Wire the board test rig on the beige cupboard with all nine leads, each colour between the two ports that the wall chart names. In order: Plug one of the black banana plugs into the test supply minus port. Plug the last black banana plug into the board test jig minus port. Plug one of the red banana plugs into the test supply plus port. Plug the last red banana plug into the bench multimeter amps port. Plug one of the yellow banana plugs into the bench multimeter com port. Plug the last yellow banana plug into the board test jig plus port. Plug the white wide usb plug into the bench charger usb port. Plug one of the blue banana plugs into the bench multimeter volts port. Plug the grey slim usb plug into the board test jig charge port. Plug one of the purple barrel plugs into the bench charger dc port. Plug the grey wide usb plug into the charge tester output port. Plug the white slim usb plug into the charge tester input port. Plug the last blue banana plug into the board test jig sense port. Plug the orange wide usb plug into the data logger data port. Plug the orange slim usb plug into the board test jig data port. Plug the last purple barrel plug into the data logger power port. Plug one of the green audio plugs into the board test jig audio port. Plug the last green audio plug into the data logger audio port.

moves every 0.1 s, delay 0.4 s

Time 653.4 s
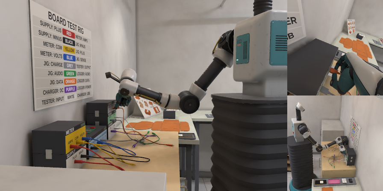C504 R462542570465593508510495599004t517533607i518559609m506545563r490543556l478542551e551528537

R497499498500500499500
R496498499500500496500
hold
R497498499
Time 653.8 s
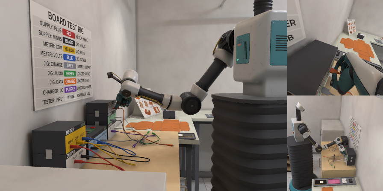C504 R462542571457590509510495599004t517533607i518559609m506545563r490543556l478542551e555530538

hold
hold
hold
R496497499499500492500
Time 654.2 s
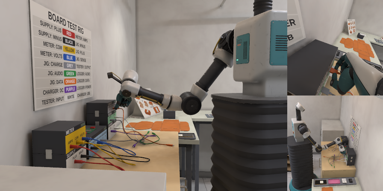C504 R462542570458590509510495599004t517533607i518559609m506545563r490543556l478542551e554530538

R495495499498500487500
R496497498499500494500
R497501498501500508500t504520489i505479484
R498504498503499517500
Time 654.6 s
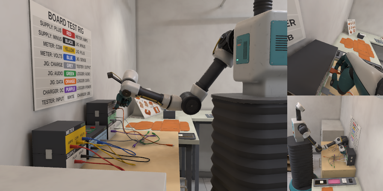C504 R462542570458591509510495599004t517533607i518559609m506545563r490543556l478542551e554530538

R499503498503499518500
R498500499501500506500
R497497499499500492500
R496494499497500483500
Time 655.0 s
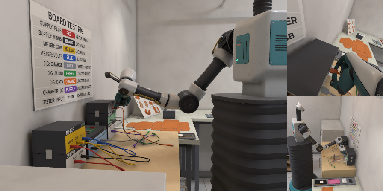C504 R462542570461592508510495599004t517533607i518559609m506545563r490543556l478542551e552528537

R496494499497500482500
R497497499499500494500
R499501499501500508500
R500503499503499518500
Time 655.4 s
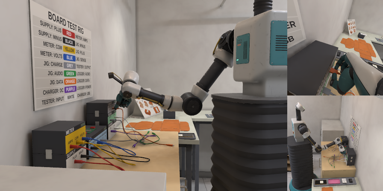C504 R461542570457590509510495599004t517533607i518559609m506545563r490543556l478542551e555531537

R500503499503499518500
R499500499501500505500
R498497499499500492500
R497494499498500483500
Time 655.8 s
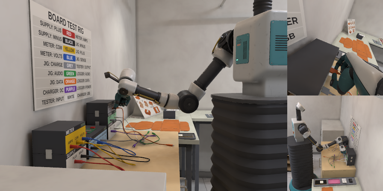C504 R461542570460591508510496599004t517533607i518559609m506545563r490543556l478542551e551528537

R497494499498500483500
R498497499499500494500
R499500499501500507500
R500503499502500517500
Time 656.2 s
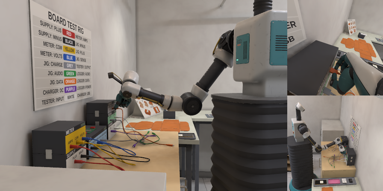C504 R461542570457590509510495599004t518533607i518559609m506545563r490543556l478542551e555531538

R500503498502500517500
R499500498501500506500
R498497498499499494500
R498497498499500491500
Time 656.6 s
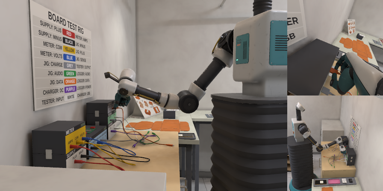C504 R461542570461592508510495599004t517533607i518559609m506545563r490543556l478542551e551528537

R498497498
R498498498500500499500
hold
hold
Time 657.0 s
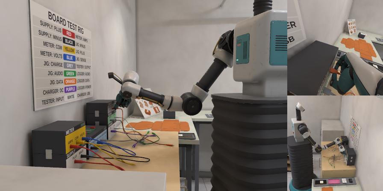C504 R461542570456589509510495599004t517533607i518559609m506545563r490543556l478542551e555531537

R498497499500500496500
R497496499499500494500
R497498499500500500500
R498500499501499508500
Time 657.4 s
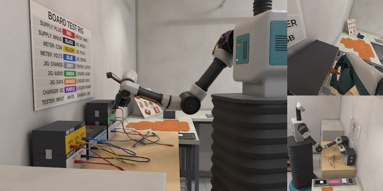C504 R461542570458590509510495599004t517533607i518559609m506545563r490543556l478542551e553529537

R498499498501499507500
R497498499500500501500
R497498499500500497500
hold
